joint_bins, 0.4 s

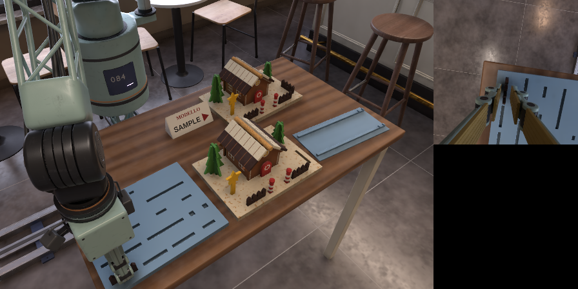R joints 20 54 77 0 49 -111, 912 -315 58, 0 0 -100, -100 -2 0, 22. Torso joints 152. Base. Camera 1289 -323 723, -59 40 -70, 57 82 -1

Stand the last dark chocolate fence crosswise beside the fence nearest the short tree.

128 130 128 128 125 128 32 128 128 128 128
